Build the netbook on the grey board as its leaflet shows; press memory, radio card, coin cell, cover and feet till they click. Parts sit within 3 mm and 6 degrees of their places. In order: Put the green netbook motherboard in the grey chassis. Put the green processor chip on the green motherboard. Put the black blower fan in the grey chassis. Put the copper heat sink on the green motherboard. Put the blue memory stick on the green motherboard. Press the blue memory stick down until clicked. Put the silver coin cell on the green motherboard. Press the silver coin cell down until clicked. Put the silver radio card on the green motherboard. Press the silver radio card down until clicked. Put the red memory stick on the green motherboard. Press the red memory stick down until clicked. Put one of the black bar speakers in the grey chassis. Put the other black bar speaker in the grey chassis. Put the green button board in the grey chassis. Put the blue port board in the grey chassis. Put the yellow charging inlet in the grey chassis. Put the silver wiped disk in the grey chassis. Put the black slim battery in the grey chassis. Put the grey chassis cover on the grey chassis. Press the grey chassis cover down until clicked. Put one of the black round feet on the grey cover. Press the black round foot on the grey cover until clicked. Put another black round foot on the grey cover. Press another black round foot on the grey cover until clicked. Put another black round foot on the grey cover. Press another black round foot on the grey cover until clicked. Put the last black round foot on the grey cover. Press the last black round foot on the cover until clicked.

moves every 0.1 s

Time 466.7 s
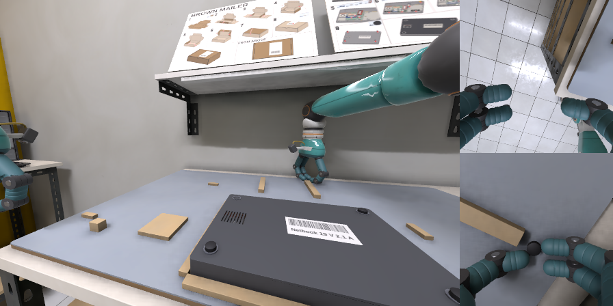C508 R568538376499600499473501596011t500485629i512512630m488513630e579470302 L406525307500600500600500500046t500532629i512469631m488469630e365454245 E500508

Rt500503500i500495500m500496500
Rt500503501m500496501
Rt500499501i500501501m500496501
Rt500498500i500501500m500496500
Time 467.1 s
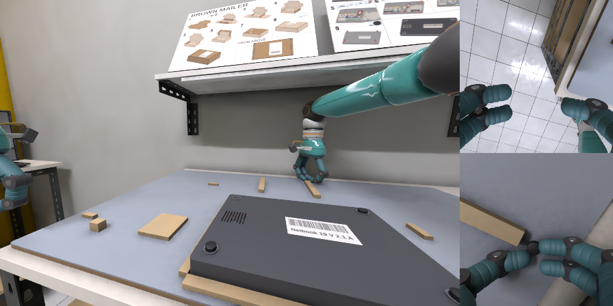C508 R568538376499600499473501596008t500486629i512511630m488510630e579470302 L406525307500600500600500500046t500532629i512469631m488469630e365454245 E500508

R501506500m500495500
hold
Rm500496501
Rt500502500i500500501m500501500
Rt500503500i500499500m500501500
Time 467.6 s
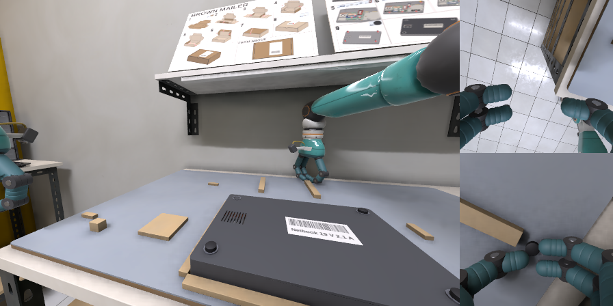C508 R568538376499600499472500596007t500484629i512511630m488507630e579470303 L406525307500600500600500500046t500532629i512469631m488469630e365453245 E500508

hold
R501503499m500499500
R501500499m500499500
R501493499
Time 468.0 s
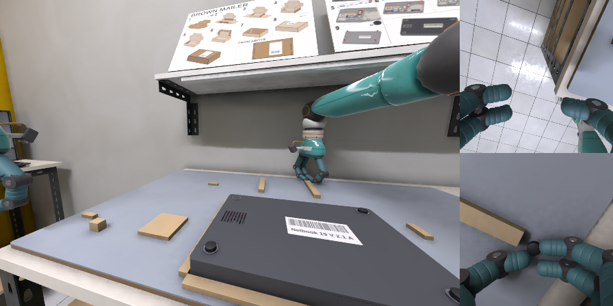C508 R568538375499600499473501596006t500486629i512511630m488507629e579470302 L406525307500600500600500500046t500532629i512469631m488469630e365453245 E500508

R501484500i500497499
R500480500t500502499i500497499
R500484500
R500490500
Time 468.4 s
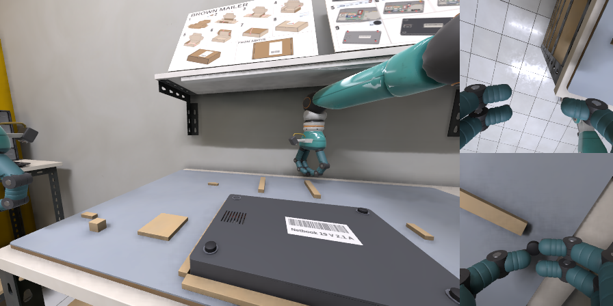C508 R568531375500600499473501596005t500486629i512510630m488507629e580467302 L406525307500600501600500500046t500532629i512469631m488469630e365453245 E500508

hold
hold
R499500499
R495500496500503500500e508495497
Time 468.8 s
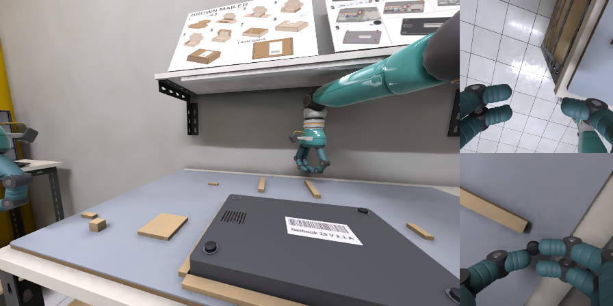C508 R568530375500600499473501596005t500486629i512510630m488507629e580466302 L406525307500600500600500500046t500532629i512469631m488469630e365453245 E500508

R489500491500506500500e514493496
R478499482500511500500
R466499474500516500500
R459499468500520500500
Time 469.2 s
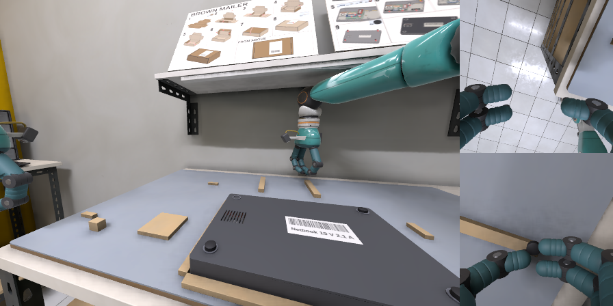C508 R558529368500600499488501599005t500486629i512510630m488507629e588463300 L406525307500600500600500500046t500532629i512469631m488469630e365453245 E500508

R455499465500523500500
R452499464500524500500e503492498
R451499463500523500500e496491501
R452499463499523500500e491493503
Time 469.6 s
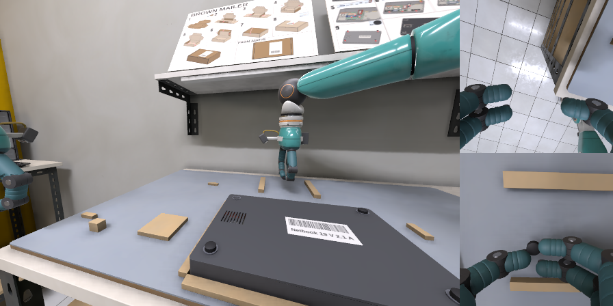C508 R539529353500600500521500598005t500486629i512510630m488507629e590459299 L406525307500600501600500500046t500532629i512469631m488469630e365453245 E500508

R452499463499524500500e486494505
R452499464500524500500
R453499464500524500500
R457500467499522501500
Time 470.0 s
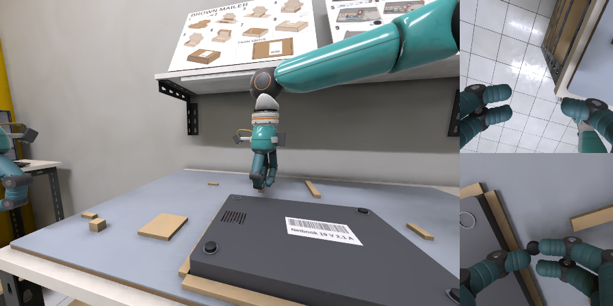C508 R518529337500600500553500585005t500486629i512510630m488507629e583457301 L406525307500600500600500500046t500532629i512469631m488469630e365454245 E500508

R463500472499519501500
R474503480500513500500
R485505488500508500500
R494504495
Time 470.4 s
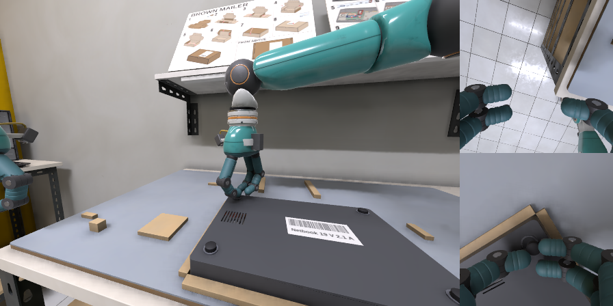C508 R506530328500600500569500572005t500486629i512510630m488507629e576458303 L406525307500600500600500500046t500532629i512469631m488469630e365453245 E500508

hold
hold
R500503500
R500505500i500499500
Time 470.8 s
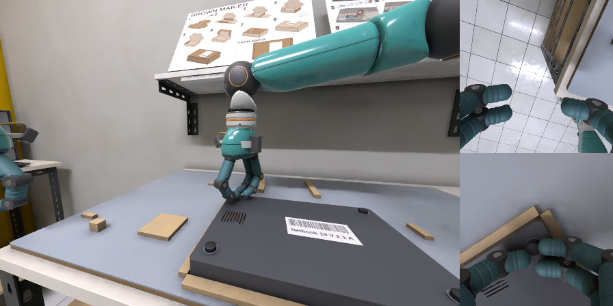C508 R506531327500600499570501571005t500486629i512510630m488507629e576458303 L406525307500600500600500500046t500532629i512469631m488469630e365453245 E500508

Rt500501500
Rt500499500i500501500m500501500
Rt500497500i500502500m500503500
Rt500496500i500504500m500504500
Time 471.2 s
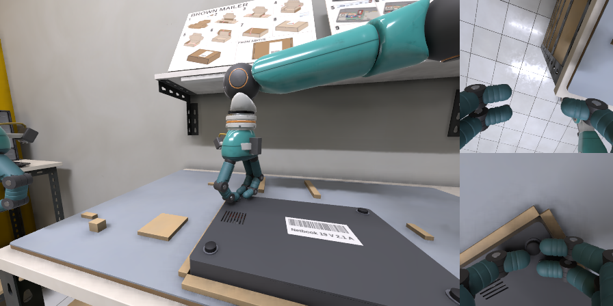C508 R506531327500600499570501571008t500485629i512512630m488508629e576459303 L406525307500600500600500500046t500532629i512469631m488469630e365453245 E500508

Rt500495500i500505500m500505500
Rt500495500m500507501
Rt500498500i500503500m500506501
Rt500501500m500505501
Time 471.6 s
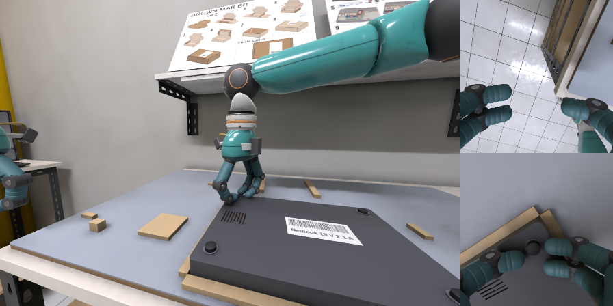C508 R506531327500600499570501571018t500480629i512516630m488515630e576459303 L406525307500600500600500500046t500532629i512469631m488469630e365453245 E500508

hold
R500499500
R501493501501500499500
R502486504
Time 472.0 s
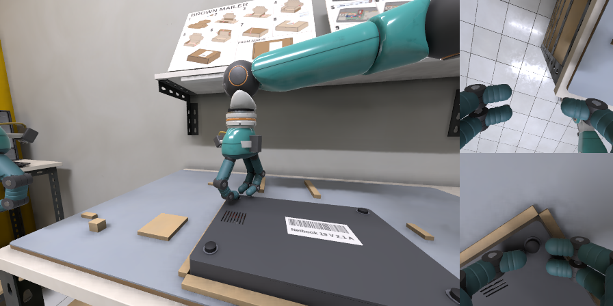C508 R506529328501600500570500572018t500482629i512517630m488517630e576458303 L406525307500600500600500500046t500532629i512469631m488469630e365453245 E500508

R503486509503500496500
R504491513505500494500e492487500
R503496510504500496500
hold
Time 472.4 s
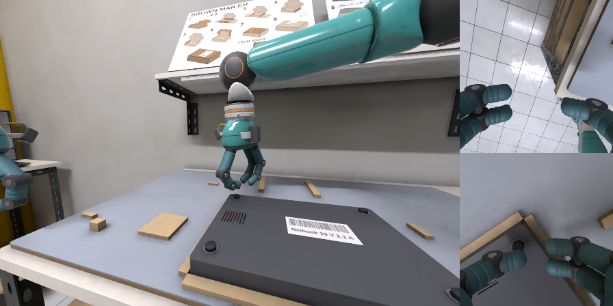C508 R508526332506600505570492571018t500482629i512517630m488517630e574454303 L406525307500600500600500500046t500532629i512469631m488469630e365453245 E500508

hold
R500500500
R500501500
R500506500
R500512500
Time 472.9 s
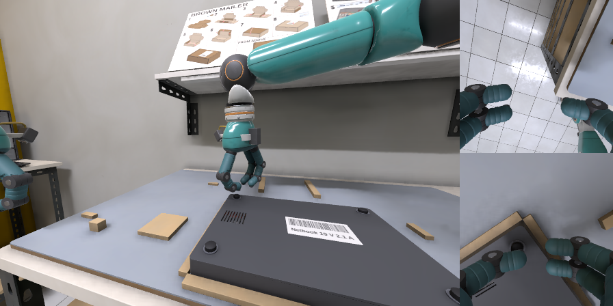C508 R508528332506600505570492571018t500482629i512517630m488517630e574454303 L406525307500600500600500500046t500532629i512469631m488469630e365453245 E500508

R499514500
R499514501
R500514501t500499501
R501516501t500498503
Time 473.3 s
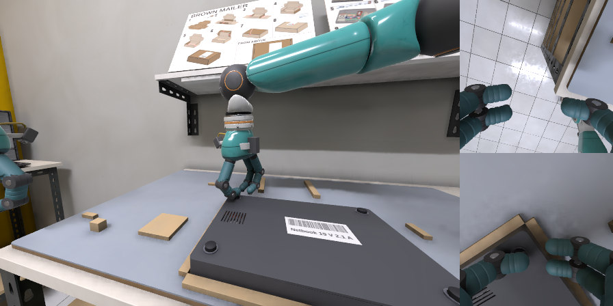C508 R507531332505600505569493572015t500485624i512517630m488517630e573457304 L406525307500600501600500500046t500532629i512469631m488469630e365454245 E500508

R502515502t500496506
R503512502t500495508
R503504503501501498500t500493510
R503495503t500492511
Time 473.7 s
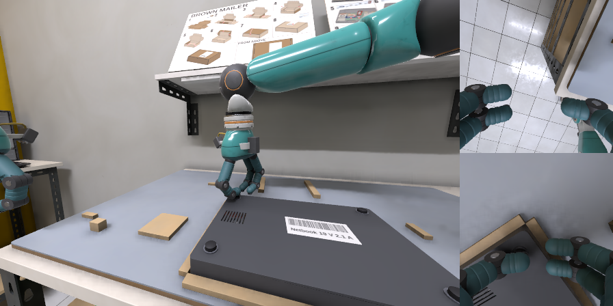C508 R507530332505600505570492571015t500484626i512517630m488517630e573457304 L406525307500600500600500500046t500532629i512469631m488469630e365454245 E500508

R502488502t500492510
R501484501
R500487500t500498501
Rt500503496
